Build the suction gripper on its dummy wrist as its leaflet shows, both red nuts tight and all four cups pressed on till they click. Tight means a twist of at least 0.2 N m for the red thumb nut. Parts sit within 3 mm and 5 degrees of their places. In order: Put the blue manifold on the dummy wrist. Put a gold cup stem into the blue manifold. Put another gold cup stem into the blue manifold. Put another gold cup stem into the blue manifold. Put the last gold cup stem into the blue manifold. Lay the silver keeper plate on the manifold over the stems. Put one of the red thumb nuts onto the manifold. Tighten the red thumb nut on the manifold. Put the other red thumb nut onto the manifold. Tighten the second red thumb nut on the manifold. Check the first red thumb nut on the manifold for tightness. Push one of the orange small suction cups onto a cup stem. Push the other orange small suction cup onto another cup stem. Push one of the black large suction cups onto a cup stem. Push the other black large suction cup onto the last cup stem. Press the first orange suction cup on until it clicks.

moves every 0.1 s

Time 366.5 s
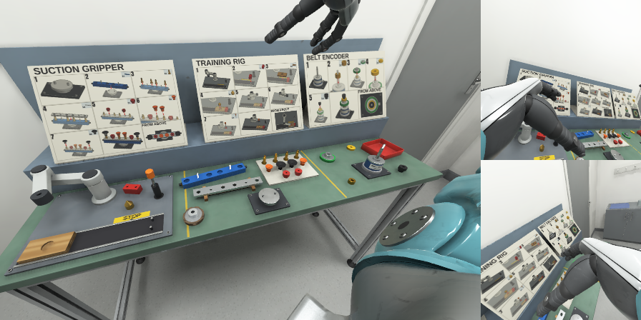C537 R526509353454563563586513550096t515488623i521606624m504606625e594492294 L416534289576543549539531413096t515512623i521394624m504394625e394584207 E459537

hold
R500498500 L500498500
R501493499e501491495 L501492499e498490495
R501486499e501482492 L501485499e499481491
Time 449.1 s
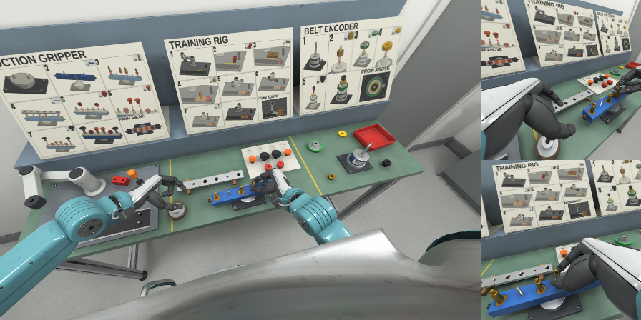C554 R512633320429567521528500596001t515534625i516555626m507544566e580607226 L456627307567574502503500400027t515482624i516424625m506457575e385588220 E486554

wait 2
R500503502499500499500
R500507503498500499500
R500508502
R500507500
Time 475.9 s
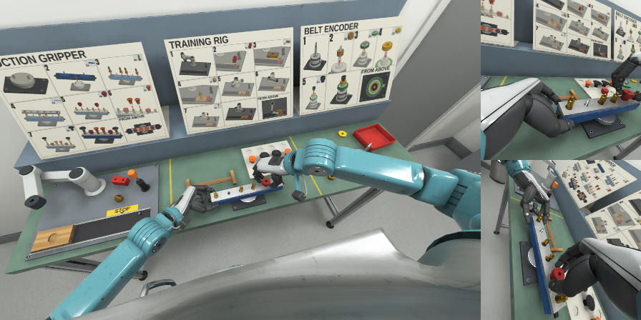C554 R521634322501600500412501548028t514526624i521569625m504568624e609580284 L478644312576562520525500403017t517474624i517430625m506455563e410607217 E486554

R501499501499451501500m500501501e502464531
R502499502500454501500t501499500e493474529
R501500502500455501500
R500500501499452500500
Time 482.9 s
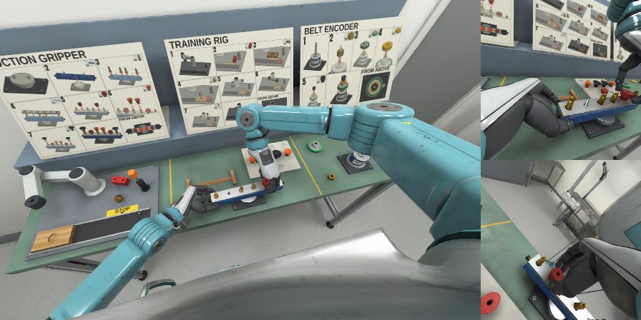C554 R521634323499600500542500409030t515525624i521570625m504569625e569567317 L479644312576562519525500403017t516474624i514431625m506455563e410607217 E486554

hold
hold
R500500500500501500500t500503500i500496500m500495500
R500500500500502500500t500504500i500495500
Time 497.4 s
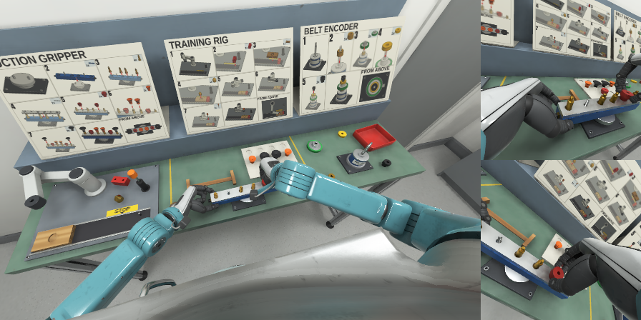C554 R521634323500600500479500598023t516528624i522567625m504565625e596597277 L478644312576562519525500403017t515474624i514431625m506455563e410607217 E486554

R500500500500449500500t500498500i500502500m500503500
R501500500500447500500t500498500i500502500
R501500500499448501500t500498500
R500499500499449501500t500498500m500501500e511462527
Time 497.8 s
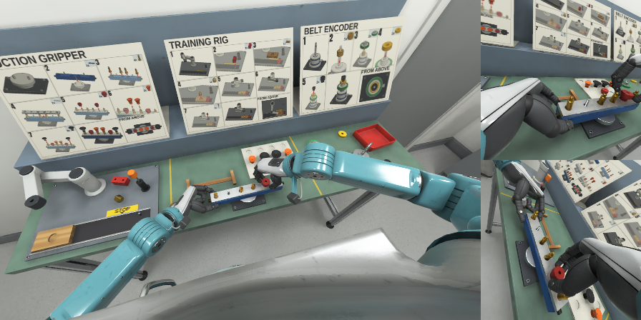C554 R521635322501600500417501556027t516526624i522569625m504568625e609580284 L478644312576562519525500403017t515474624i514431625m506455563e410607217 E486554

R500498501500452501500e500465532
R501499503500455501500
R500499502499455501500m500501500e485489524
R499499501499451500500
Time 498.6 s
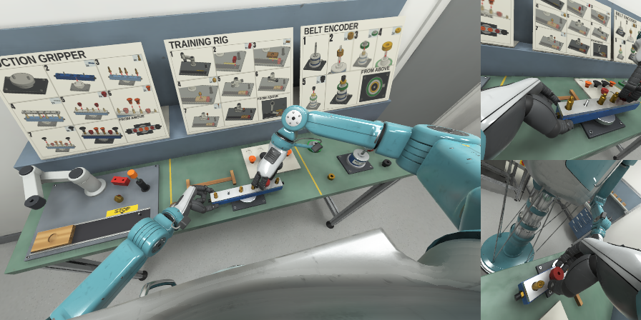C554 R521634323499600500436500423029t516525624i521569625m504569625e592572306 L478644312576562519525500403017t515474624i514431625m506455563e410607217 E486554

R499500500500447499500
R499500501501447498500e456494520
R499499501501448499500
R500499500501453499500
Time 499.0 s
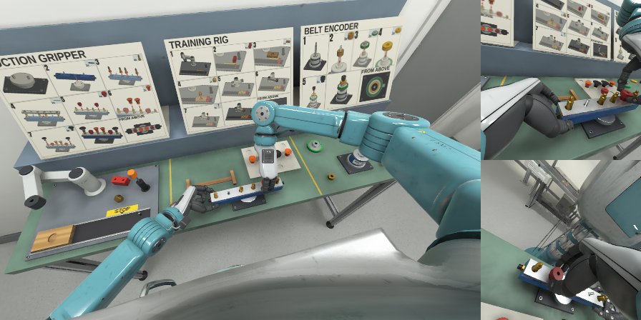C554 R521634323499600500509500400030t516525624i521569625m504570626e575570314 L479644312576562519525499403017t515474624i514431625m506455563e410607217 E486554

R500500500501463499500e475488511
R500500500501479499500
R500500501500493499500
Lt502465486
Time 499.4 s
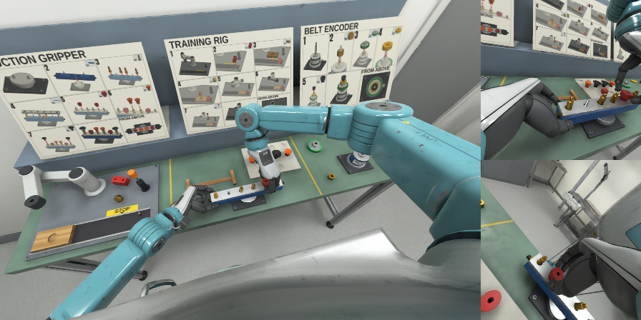C554 R521634323500600500543500410030t516525624i521569625m504570626e568567317 L479644312576562519525500403017t515474624i514431625m506455563e410607217 E486554

hold
Rt500503500i500496500m500496500
R500500499500501500500t500504500i500495500m500494500
R500500499500502500500i500495500
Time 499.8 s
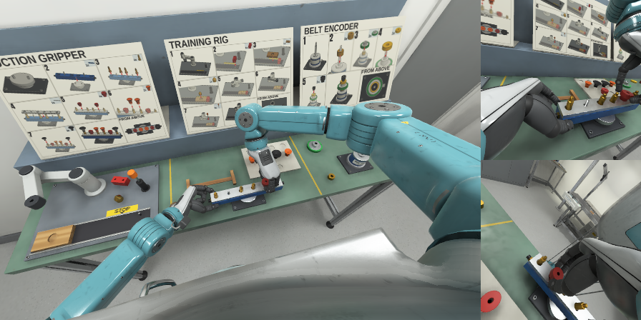C554 R521634323500600500542500409024t516527624i521566626m504565626e568567317 L479644312576562519525499403017t515474624i514431625m506455563e410607217 E486554

R500500500500502500500i500498500m500499500
R500500500500505500500t501513496i500492497m500497498
R500500500500514500500t502522493i500486495m500494497
R500500500500524500500
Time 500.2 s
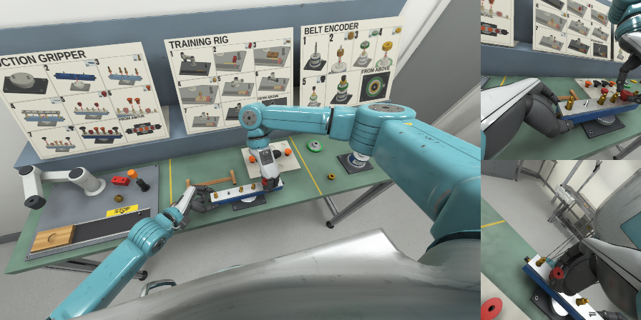C554 R521634323500600500528500404020t515529624i522564625m504563624e570568316 L479644312576562519525499403017t515474624i514431625m506455563e410607217 E486554

R500500499500537500500t502521493i499486496m501494498e524501494
R500500499500547500500
R500500499500551500500t503519494i498487496
R500500499500552500500t503518494i499488496m500495498
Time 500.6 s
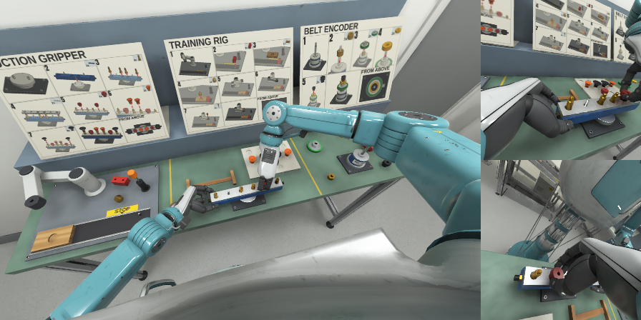C554 R521634323501600500460500408020t514529624i521564625m504563625e583569312 L478644312576562519525499403017t515474624i514431625m506455563e410607217 E486554

R500500499500552500500t504516496i499489497m500496499
R500500499500551501500t503515496i499490497m500497499e542496478
R500500500500551501500t503514496i499491497
R500500500500551500500t503512496i499492497m500498499
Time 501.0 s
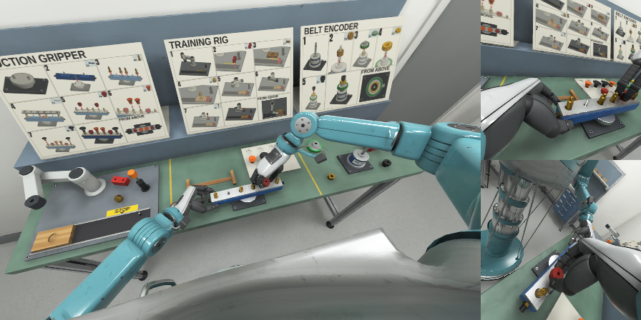C554 R521634323501600500407501463020t515529624i521564625m504564625e600568303 L478644312576562519525499403017t515474624i514430625m506455563e410607217 E486554

R500501500500548500500t503511497i499492498
R500501499500546500500e521502479
R500500498500545500500t503514496i499489497m500496499e515517473
R499501498500544501500t503515496e507532467
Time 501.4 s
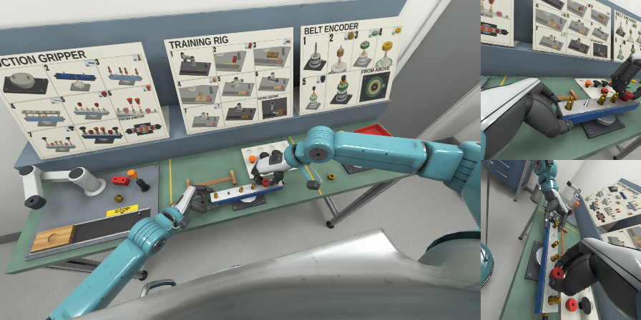C554 R521634323501600500404501529020t515529624i521565625m504564625e609570293 L478644312576562519525499403017t515474624i514431625m506455563e410607217 E486554

R499501499501547500500e499538468
R500501500501550500500
R500501500500552500500t503514496i500490497m501497499
R500500500500553500500
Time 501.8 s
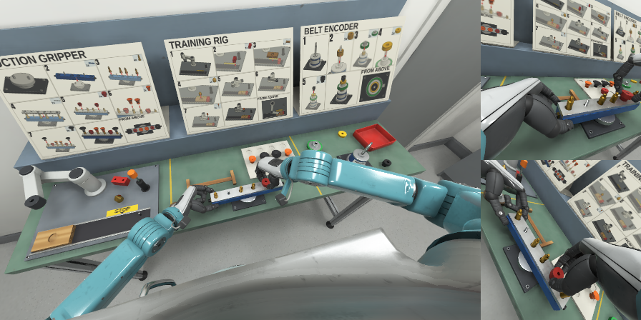C554 R521634323499600500449500586020t515530624i521565625m504564625e606586282 L478644312576562519525499403017t515474624i514430625m506455563e410607217 E486554

R500500500500550499500t503512497i499491497
R500501500500545499500
R500501500500532499500
R500500499500515499500t502512497
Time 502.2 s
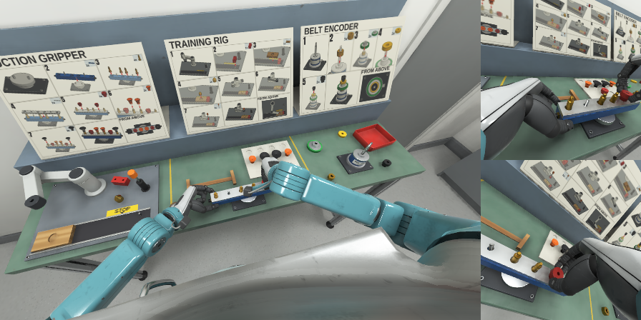C554 R521634323499600500502500600020t516529624i521565625m504564625e591600276 L479644312576562519525499403017t515474624i514431625m506455563e410607217 E486554

hold
hold
R500500500500491499500t501509498i500493498m500498499
R500500500500480499500t500502500i500498500m500499500
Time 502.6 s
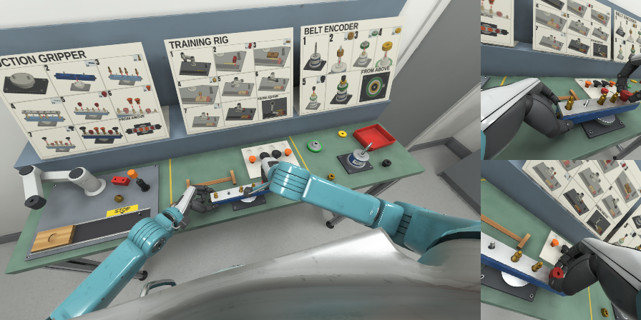C554 R521634323500600500494500600021t517529624i521565625m504564625e591600276 L479644312576562519525499403017t515474624i514430625m506455563e410607217 E486554

R500500499500465499500t500499500i500501500m500501500
R500501499500454500500t500499500i500501500m500502500
R500501499499448500500t500498500i500502500m500502500
R501500499499447500500t500498500i500502500m500503500
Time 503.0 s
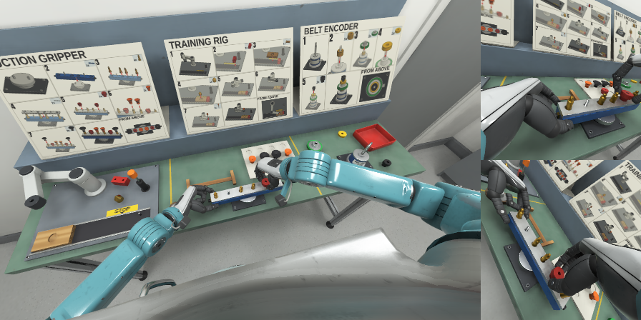C554 R521635323502600500432501573025t517527624i521568626m504566625e605587281 L478644312576562519525499403017t515474624i514431625m506455563e410607217 E486554

R501500500499450501500t500498500i500502500
R501499500499453501500m500502500e508466525
R501499501499455501500t500499500
R501499502500455501500
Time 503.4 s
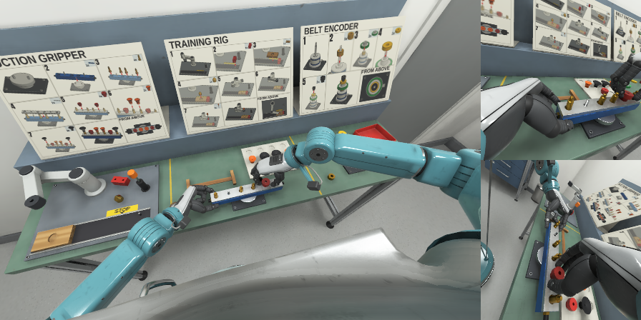C554 R522634323501600500401501513028t517526624i521569626m504568625e609573291 L479644312576562519525499403017t515474624i514431625m506455563e410607217 E486554

R499499501500453501500t499499500
R499500501499450500500
R499500501499448500500t499499500m500501500
R499499500499447500500
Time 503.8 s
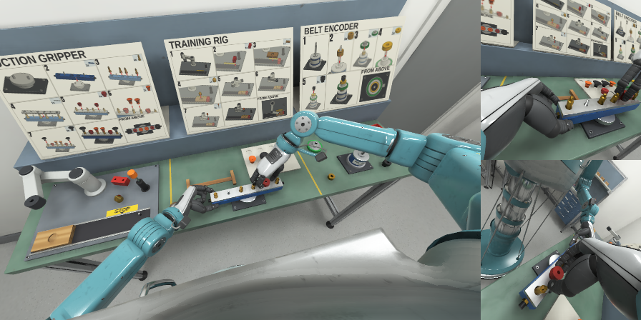C554 R522634323499600501418500442028t516525624i521569626m504567625e599573300 L478644312576562519525499403017t515475624i514431625m506455563e410607217 E486554

R499500498500446499500
R498500499500446499500
R499500500500447499500e456492524
R500500500500447499500
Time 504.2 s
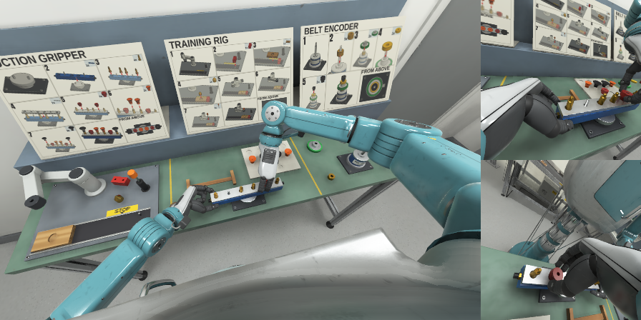C554 R521634323499600500484500401030t516525624i521569626m504569625e582573310 L479644312576562519525499403017t515474624i514431625m506455563e410607217 E486554

R500500500501449498500
R499500500501454498500e469491512
R500500501501466499500e478486511
R500500501500483499500
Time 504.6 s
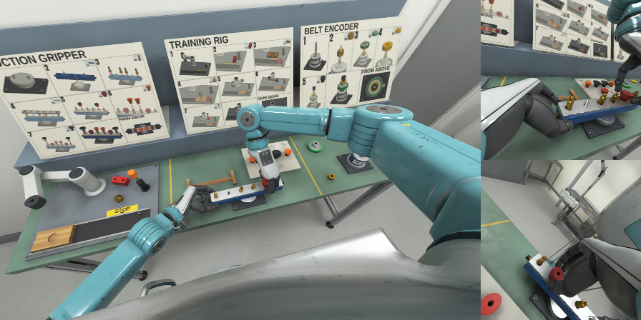C554 R521634323500600500541500409030t516525624i521569626m504569625e569569316 L479644312576562519525499403017t515474624i514431625m506455563e410607217 E486554

hold
hold
Rt499502500i500497500m500498500
R500500499500501500500t499505500i500494500m500495500
R500500499500502500500
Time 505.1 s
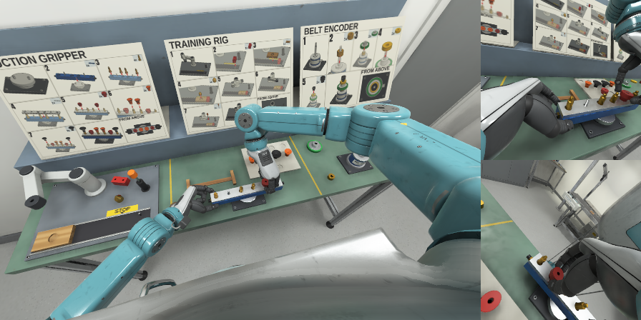C554 R521634323500600500542500409026t515526624i521567626m504568625e568568316 L479644312576562519525499403017t515474624i514431625m506455563e410607217 E486554

R500500500500505500500t500501500i500498500m501500500
R500500500500512500500t501511497i500493498m500499499
R500500500500521500500t502520493i499487495m500496497
R500500499500535500500t503522493i499485495m500494498
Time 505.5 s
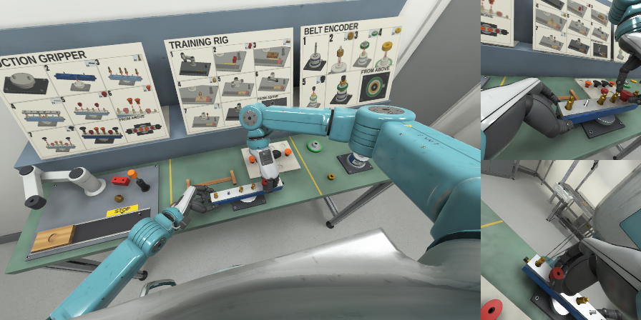C554 R521634323500600500525500403021t514529624i521565625m504565624e571569315 L479644312576562519525499403017t515474624i514431625m506455563e410607217 E486554

R500500499500546500500t503518495i499487496e534503490
R500500499500550501500t504519494i499486495
R500500499500551501500t504521493i499485495m500496499
R500500499500552500500t504520494i499486496
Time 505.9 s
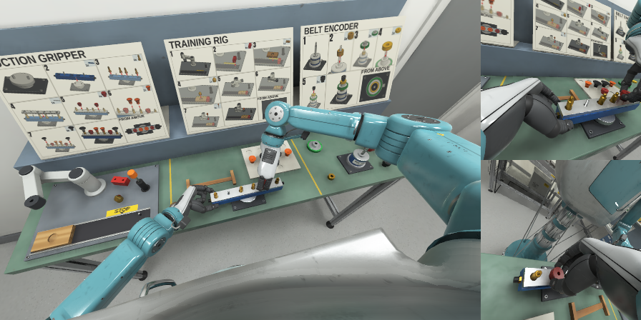C554 R521634323500600500455500411020t514529624i521564625m504563624e586570310 L478644312576562519525499403017t515474624i514431625m506455563e410607217 E486554

R500500499500552500500t504518494i499487496m500497499e542496478
R500500499500552501500t504517495i499488496
R500500499500551501500t504516496i499489497m500498500
R500500499500549500500t504514496i499490497
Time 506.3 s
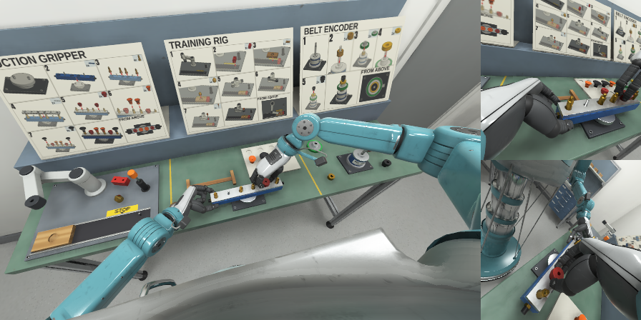C554 R521635323500600500405500468020t514529624i521564625m504564624e603569300 L478644312576562519525499403017t515474624i514430625m506455563e410607217 E486554

R500500499500548500500t504513496i499491497e522508474
R499501498500548501500t504511497i499491497m500498499e515525466
R500501498500548500500t503510497i500492497m500499499e507533465
R500501499500550500500t504511497
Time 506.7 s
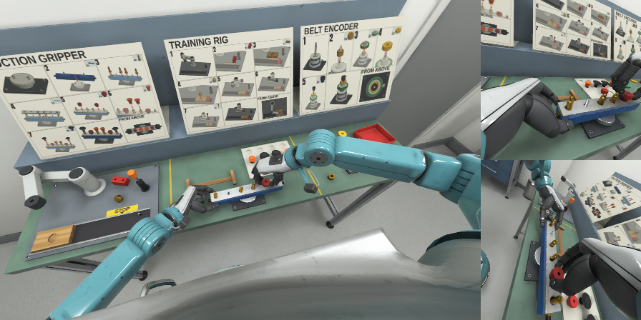C554 R521634323500600499407500538021t514529624i521565625m504564625e610576287 L478644312576562519525499403017t515474624i514430625m506455563e410607217 E486554

R499500500501552500500t504512497i500490497m500498499
R499500500501552499500t504516496i499488497m501496499
R499500500501552499500t504518495i499486496m501495499
R499500500501549500500
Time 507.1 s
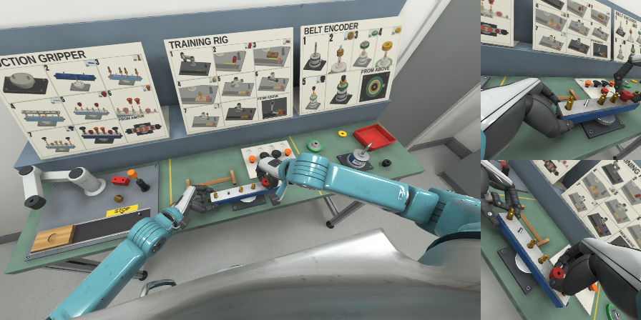C554 R521634323500600500459500591020t515530624i522565625m504564624e601592278 L478644312576562519525499403017t515474624i514430625m506455563e410607217 E486554

R500500500501544499500t504517495
R500500499500530499500t504515496i499489497m500496499
R500500499500513499500t503513497i498490497m500497499
Rt503511497
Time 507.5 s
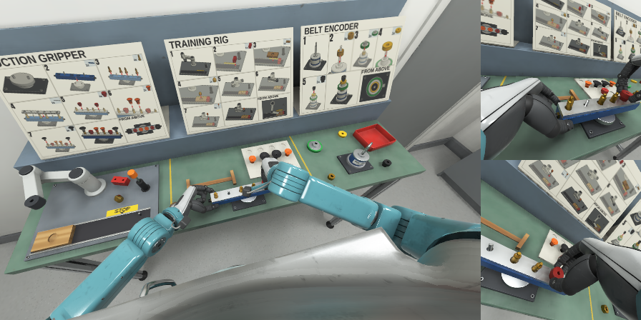C554 R521634323499600500502500600020t515530624i522565626m504564625e589602274 L479644312576562519525499403017t515474624i514431625m506455563e410607217 E486554

R500500500500501499500t503510498i499491498
Rt502509498i499492498m500498499
Rt502508498
Rt501504499i500497499m500499500
R500500499500499500500t500500499i500500499m500501500
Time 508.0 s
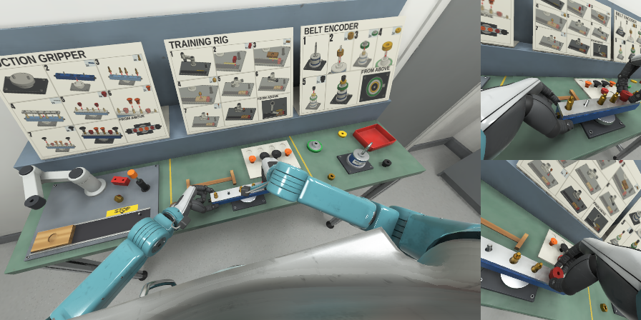C554 R521634323500600500503500600021t515529624i521565626m504564625e589602274 L479644312576562519525499403017t515474624i514431625m506455563e410607217 E486554

R500500499500493500500t500499500i500501500
R500500500500485500500t500498500i500501500m500502500
R500500500500471500500t500498500i500502500m500502500
R500500500500458500500t500496500i500503500m500504500
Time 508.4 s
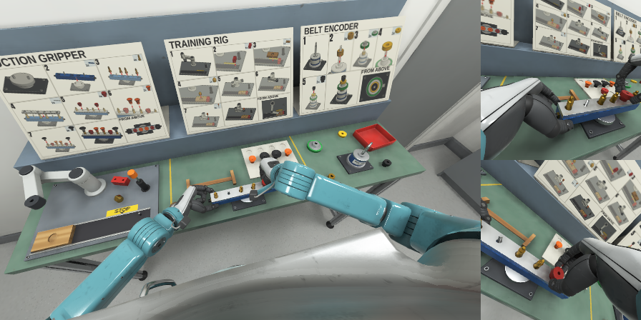C554 R521634323500600500479500598025t515527624i521568626m504566625e596597276 L479644312576562519525499403017t515474624i514430625m506455563e410607217 E486554

R500500500500450500500
R500500500499448500500
R501500500499456500500
R501499501500466501500e512472517
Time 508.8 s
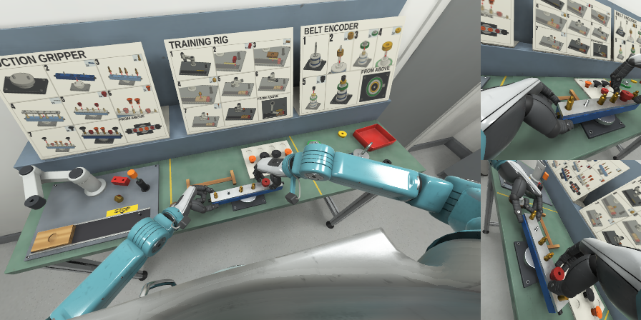C554 R521635322501600500420501561031t515524624i521570626m504569625e608582283 L478644312576562519525499403017t515474624i514431625m506455563e410607217 E486554

R500499501500480501500
R500499501500492501500
hold
hold
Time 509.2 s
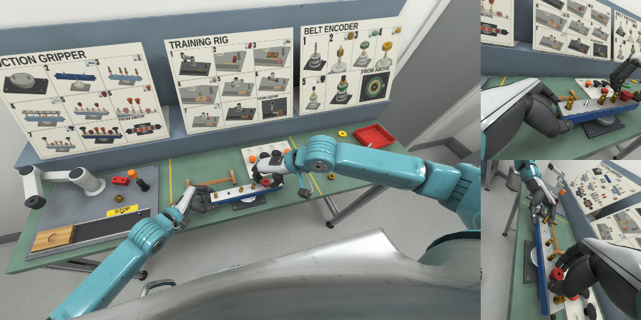C554 R521634323500600500411500545031t515524624i521570626m504569625e610578286 L478644312576562519525499403017t515474624i514430625m506455563e410607217 E486554

Rt500502500i500497499
Rt500506500i500493499m500496500
Ri500494500
Rm500496500
R500500500500501500500t500499500i500502500m500496500
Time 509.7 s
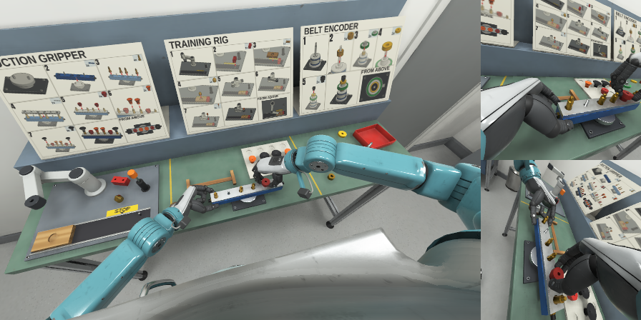C554 R521634323500600500411500545023t515528625i521566626m504566625e610578286 L479644312576562519525499403017t515474624i514430625m506455563e410607217 E486554

R500500500500503500500m500496501
R500501499500514500500t500506499i500494499m500499500
R500501499500527500500t502520494i499485496m500495497
R500500499500534500500t503529489i499479493m500492495
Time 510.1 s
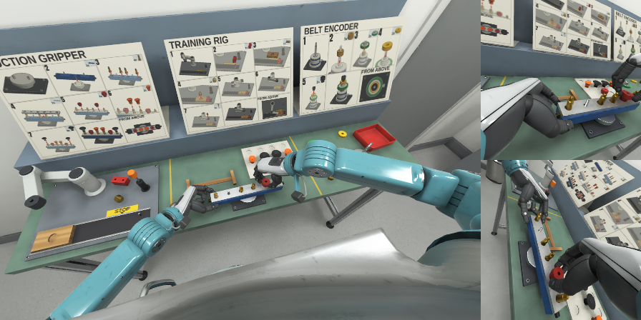C554 R521635323500600500422500562021t514529624i521565625m504565625e609581283 L479644312576562519525499403017t515474624i514430625m506455563e410607217 E486554

R500500500500536500500t504530488i499479492m500490495
R500499500500536500500t505531487i499477491m501489496
R500499500500535500500t505532487i498477491m501489496
R500500500500535499500t506530487
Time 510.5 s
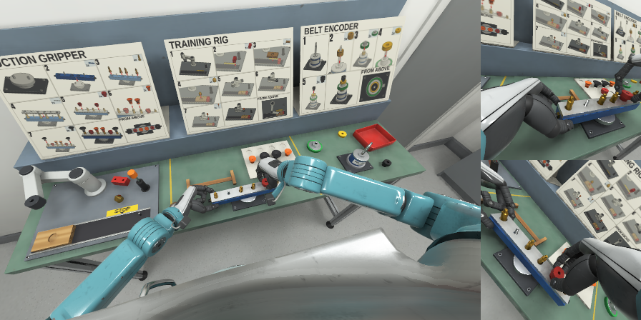C554 R521635323499600500464500593018t513531624i524563625m504564625e600593277 L479644312576562519525499403017t515474624i514431625m506455563e410607217 E486554

R500499500500532499500t506524491i496483494m501492497
R501499500500520499500t506518494i496487496m501494498
Rt507519493i497486495
R501500500t507521493i498485495m500493497
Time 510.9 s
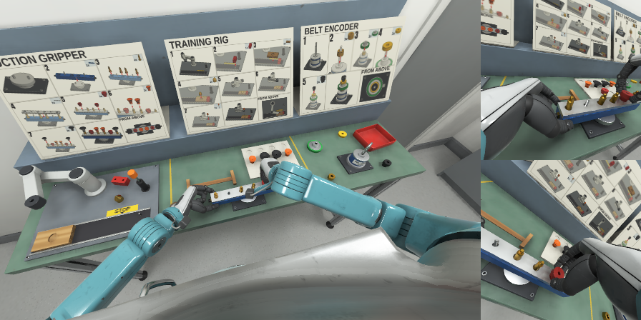C554 R521635323500600500494500600019t513530624i522564626m505564625e591600275 L479644312576562519525499403017t515474624i514430625m506455563e410607217 E486554

R501500500501500500500t507522492i498484494
hold
hold
Rt505517495i499487496m500494498
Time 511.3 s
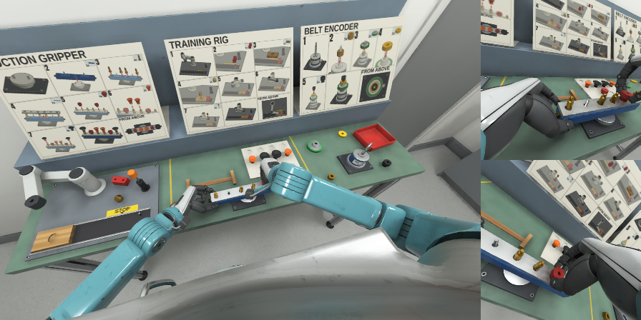C554 R521635323499600501494499600020t514530624i522564626m504564625e591600275 L479644312576562519525499403017t515474624i514430625m506455563e410607217 E486554

Rt501506499i500496499m500498500
Rt500499500i500501500m500501500
R501500500499498499500t500499500m500502500
R501500500499491499500t500499500i500502500m500502500e511492506
R501500500500483500500t500498500i500502500m500502500
R501500500500479500500t500496500i500504500m500504500
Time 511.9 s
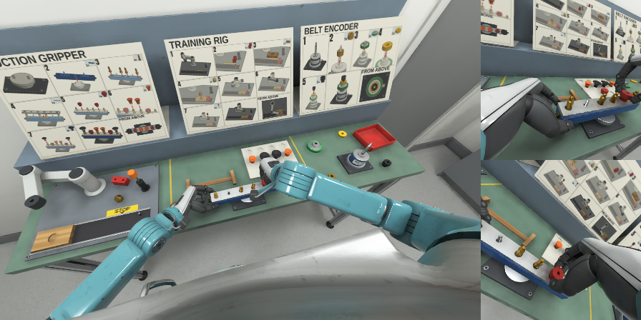C554 R521634323500600500482500598025t514527624i522567626m504567625e595597276 L479644312576562519525499403017t515474624i514431625m506455563e410607217 E486554

R500500499500477500500m500502500
R499500499500476501500m500502500
R500499500500476501500
R500499500500484500500t501499500i499500500
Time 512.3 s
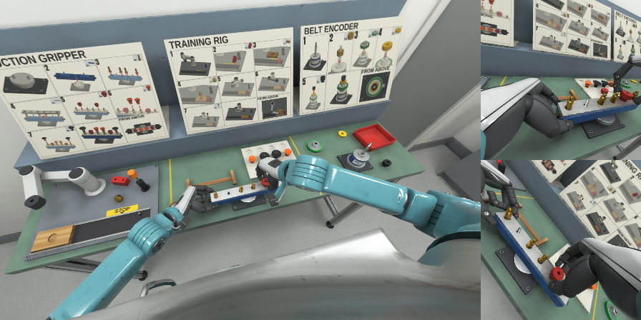C554 R521634323500600501449500586031t514524624i522570626m504569625e604590279 L478644312576562519525499403017t515474624i514430625m506455563e410607217 E486554

hold
R500500500
hold
R500500500t500503500i500496500m500497500
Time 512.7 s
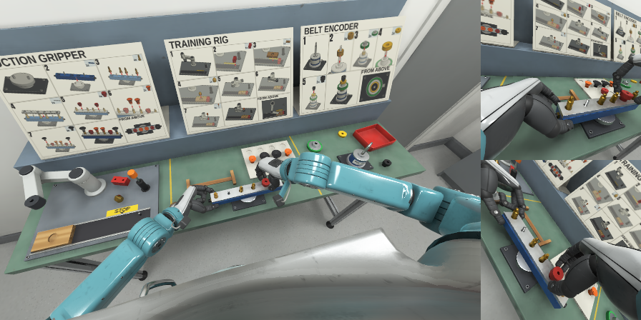C554 R521634323500600501445500584032t515524624i521570626m504570625e605588279 L479644312576562519525499403017t515474624i514430625m506455563e410607217 E486554

R498500499t500505500i500494500m500495500
R497500499i500493500m500495500
Rt500504500m500495500
R499500500t500501500i500499499m501500500
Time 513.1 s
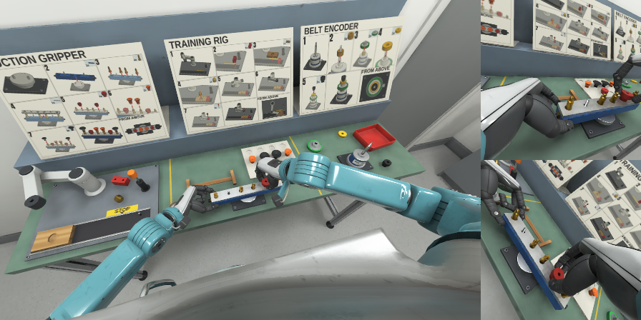C554 R521634323500600501445500584023t515528624i521565626m504565626e604589279 L479644312576562519525499403017t515474624i514431625m506455563e410607217 E486554

Rt501512497i500490497m501496498
R500500499500503500500t503526491i499482493m501492496
R500500500500515500500t504534485i499476491m500488495
R499500500500527500500m500488495
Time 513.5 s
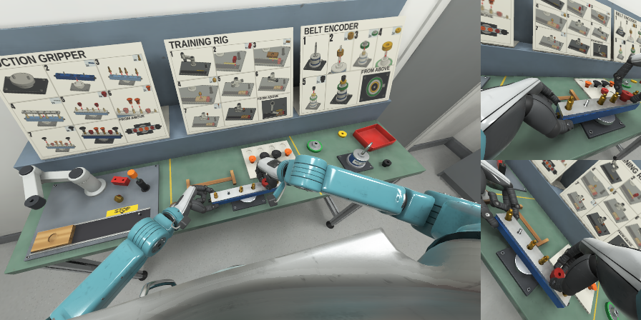C554 R520634323500600500458500591018t514530624i523562625m504565625e602591279 L478644312576562519525499403017t515474624i514430625m506455563e410607217 E486554

R499500501500533500500t503527490i498482493m500489496e471524493
R500499501500532500500t505523492i497486495m500490497
R501499501500521500500t508525491i497486495m501489496
R501500500
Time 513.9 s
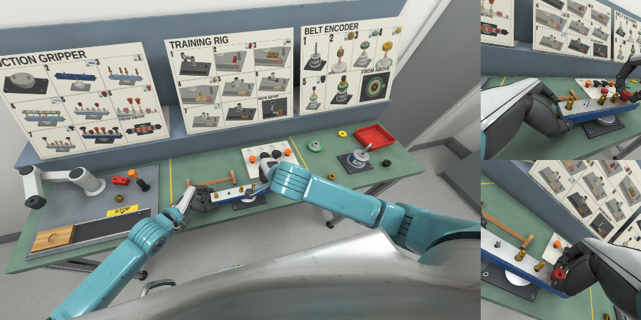C554 R520634323499600500494500600018t511530624i523561625m504565625e591600276 L479644312576562519525499403017t515474624i514430625m506455563e410607217 E486554

Rt509523492i498486495m501489496
Rt510521492i497488495m500490496
Rt507516495i498491497m500492497
Rt502505499i499497499m500497499
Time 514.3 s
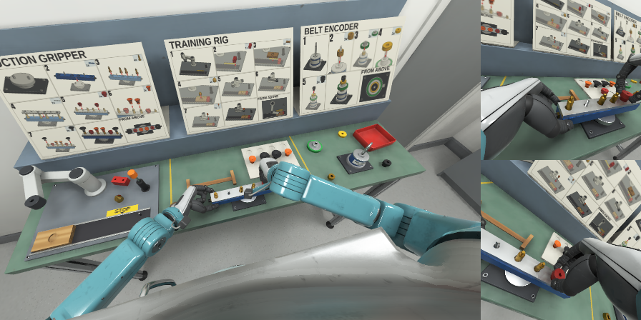C554 R520634323499600500494500600019t511529624i522561625m504565625e591600276 L479644312576562519525499403017t515474624i514430625m506455563e410607217 E486554

Rt499500500i501500500m501501500
Rt499499500i501501500m500502500
R501500500500498499500t500499500i500502500m500502500
R502500500500491499500t500498500i500502500m500502500
R502500500500484500500t501495500i500506500m500505500
